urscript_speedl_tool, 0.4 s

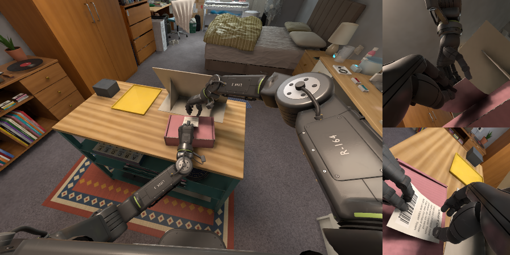R 14 471 504, -1 100 0, -92 -1 40, 28, tips 13 19 105, 17 60 105, 3 60 105, -10 60 102, -23 62 92. L -3 485 439, 6 39 92, -2 92 -39, 0, tips 13 -35 103, 20 -40 105, 5 -41 105, -9 -36 47, -18 -35 43. Base. Camera 1404, 0 75 66, 100 0 0

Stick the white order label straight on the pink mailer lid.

speedl(in_tool([0.005, 0.009, 0.077, 0.00, 0.00, 0.00]), a=5) # right
rq_move(164) # right
set_thumb([0.000, 0.000, 0.000]) # right
set_index([0.000, 0.000, 0.000]) # right
set_middle([0.000, 0.000, 0.000]) # right
set_ring([0.000, 0.000, 0.000]) # right
set_little([0.000, 0.000, 0.000]) # right
speedl(in_tool([0.000, 0.010, 0.000, -0.01, 0.00, 0.00]), a=5) # left
rq_move(254) # left
set_thumb([0.000, 0.000, 0.000]) # left
set_index([0.000, 0.000, 0.000]) # left
set_middle([0.000, 0.000, 0.000]) # left
set_ring([0.000, 0.000, 0.000]) # left
set_little([0.000, 0.000, 0.000]) # left
set_base([0.000, 0.000, 0.000])
